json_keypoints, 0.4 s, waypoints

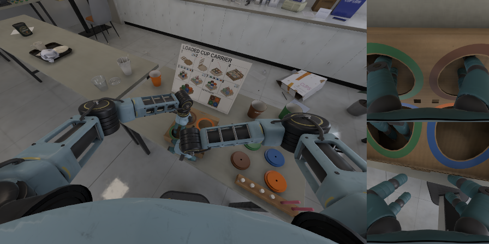R 334 32 54, 18 13 -97, -24 -95 -18, 63, tips 19 -40 124, 19 39 124, -19 40 124, -19 -40 123. L 495 45 13, 0 0 -100, 92 -38 0, 112, tips 19 66 131, 19 -67 132, -19 -66 131, -19 66 131. Base. Head 6 56. Camera 120 7 630, 55 6 -83, 10 -100 0
{"right": {"points": [311.9, 15.7, 170.8, 343.9, 71.6, 61.3, 323.9, -7.8, 46.6], "thumb": [18.7, -40.1, 123.7], "index": [18.6, 39.3, 123.9], "middle": [-18.6, 40.0, 123.5], "ring": [-18.6, -39.6, 123.4]}, "left": {"points": [495.5, 45.4, 133.4, 556.1, 19.7, 13.4, 434.5, 70.2, 13.5], "thumb": [18.5, 66.1, 131.2], "index": [18.6, -66.6, 131.5], "middle": [-18.6, -66.4, 131.2], "ring": [-18.6, 66.3, 131.2]}, "base": [0.0, 0.0, 0.000], "head": [0.100, 0.980]}

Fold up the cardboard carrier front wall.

{"right": {"points": [310.9, 16.6, 172.4, 343.1, 73.5, 63.2, 322.9, -8.0, 48.0], "thumb": [18.9, -39.7, 123.6], "index": [18.6, 41.3, 123.9], "middle": [-18.6, 40.2, 123.6], "ring": [-18.6, -39.6, 123.3]}, "left": {"points": [493.7, 46.4, 121.2, 549.3, 22.5, 1.1, 437.4, 69.5, 1.3], "thumb": [18.4, 60.0, 133.8], "index": [18.6, -63.6, 132.9], "middle": [-18.6, -62.0, 132.5], "ring": [-18.6, 59.6, 133.6]}, "base": [-0.1, -0.1, 0.000]}
